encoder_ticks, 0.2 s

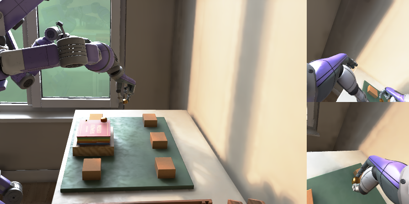R joints 136 23 -114 88 -105 45 -129, 620 -6 137, 1 0 -100, 91 42 1, 10, tips 15 29 124, 16 63 125, 7 45 63, -10 43 56. L joints 49 45 23 127 68 -79 73, 504 267 309, 39 -80 -45, -90 -44 0, 96, tips 15 12 123, 21 -106 124, 4 -106 125, -13 -107 122. Torso joints 378. Base. Camera 262 -1482 625, 30 90 -31, 95 -30 5
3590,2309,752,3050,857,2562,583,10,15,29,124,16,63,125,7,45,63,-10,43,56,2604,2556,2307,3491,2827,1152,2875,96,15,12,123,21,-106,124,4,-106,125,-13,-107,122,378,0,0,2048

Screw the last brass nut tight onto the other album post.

3616,2420,740,3205,829,2556,577,0,17,42,120,18,51,121,7,44,63,-11,43,56,2605,2557,2306,3491,2826,1151,2876,96,15,12,123,21,-106,124,4,-106,125,-13,-107,122,378,0,0,2048
